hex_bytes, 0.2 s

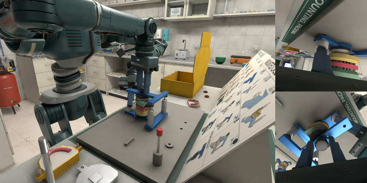R 23 179 544, 0 100 0, -52 0 86, 35. L -27 261 585, -8 67 -74, 99 0 -10, 0. Base. Camera 317, 1 33 94, 100 -2 0

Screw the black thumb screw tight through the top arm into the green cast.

8017FB7FF8017FF7F1CF3800800800800800800FFA800800800
